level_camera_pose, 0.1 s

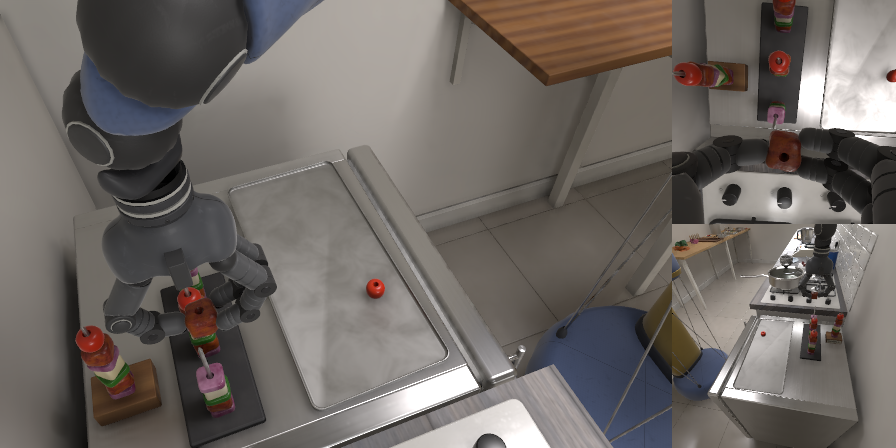R -145 485 303, 1 100 0, 93 -1 37, 26, tips 0 -26 158, 15 23 160, -15 22 160. Camera 1548, -1 74 67, 100 1 0
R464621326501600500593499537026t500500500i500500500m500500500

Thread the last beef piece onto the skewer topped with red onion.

R460621324500600500593500537011t500503499i500498499m500497499
